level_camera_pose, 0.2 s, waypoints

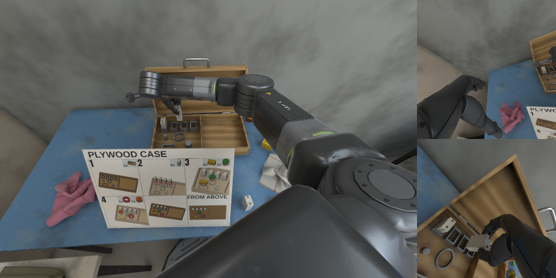R -132 494 542, 31 95 2, -6 0 100, 30, tips 15 23 124, 23 68 125, 6 69 124, -10 42 56, -22 42 51. L -397 150 222, 0 100 0, 50 0 -87, 96, tips 15 12 123, 21 -106 124, 4 -106 125, -13 -107 122, -28 -104 102. Base. Head -30 52. Camera 646, 1 80 61, 100 -1 0
R467623386531595502494500600030t500500500i500500500m500500500r500500500l500500500 L401538306500600500550500413096t500500500i500500500m500500500r500500500l500500500 B500500500 E500500

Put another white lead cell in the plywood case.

R461628386531595502494500600015t502518495i499490497m500493498l501500500
